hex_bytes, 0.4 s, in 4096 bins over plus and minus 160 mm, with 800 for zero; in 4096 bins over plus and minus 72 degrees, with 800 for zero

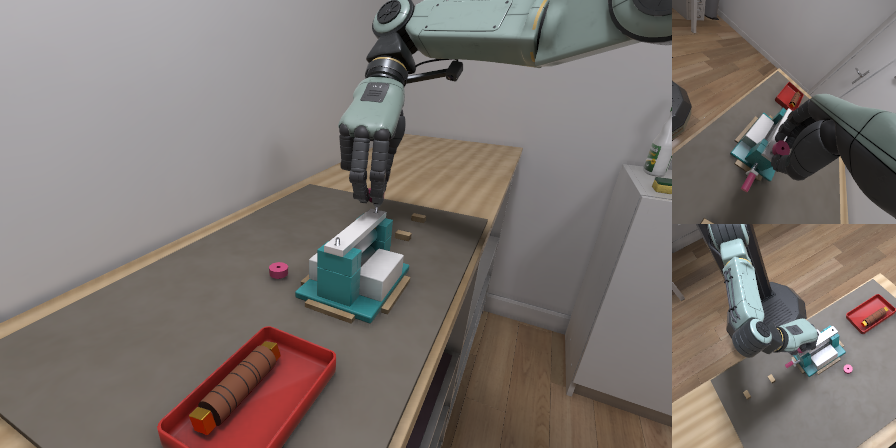R 66 192 563, -1 100 0, -41 0 -91, 21, tips 20 35 148, 31 76 150, 8 76 150, -13 51 67. Camera 334, 1 41 91, 100 -2 0

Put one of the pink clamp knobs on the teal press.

82D80380D7FA7FA7ACF23800800800800800800800800800800800800
